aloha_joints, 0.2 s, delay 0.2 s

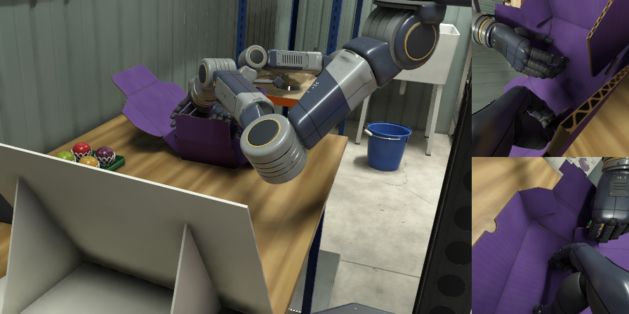R joints 37 52 -78 81 75 -65 -48, 493 -51 797, 5 0 -100, 16 99 1, 70, tips 15 5 124, 21 90 126, 4 91 125, -12 92 122, -28 94 107. L joints 44 53 -82 94 51 -53 -58, 566 91 852, 64 15 -76, -6 99 14, 0, tips 14 -40 124, 21 -54 126, 4 -53 125, -13 -49 122, -28 -51 109. Torso joints 538. Base. Camera 30 1141 1280, 32 -87 -38, -93 -37 6
[0.763, 0.927, -1.423, 1.636, 0.883, -0.919, -1.020, 0.00, 0.014, -0.040, 0.124, 0.021, -0.054, 0.126, 0.004, -0.053, 0.125, -0.013, -0.049, 0.122, -0.028, -0.051, 0.109, 0.640, 0.908, -1.360, 1.420, 1.310, -1.133, -0.833, 0.73, 0.015, 0.005, 0.124, 0.021, 0.090, 0.126, 0.004, 0.091, 0.125, -0.012, 0.092, 0.122, -0.028, 0.094, 0.107, 0.538, 0.000, 0.000, 0.000]

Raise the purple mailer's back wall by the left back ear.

[0.921, 0.775, -1.603, 1.836, 0.554, -0.895, -0.966, 0.00, 0.017, -0.051, 0.120, 0.020, -0.047, 0.123, 0.004, -0.050, 0.124, -0.013, -0.048, 0.122, -0.028, -0.051, 0.109, 0.640, 0.894, -1.370, 1.399, 1.301, -1.122, -0.850, 0.76, 0.015, 0.003, 0.124, 0.021, 0.090, 0.126, 0.004, 0.091, 0.126, -0.012, 0.092, 0.122, -0.028, 0.094, 0.107, 0.537, 0.000, 0.000, 0.000]
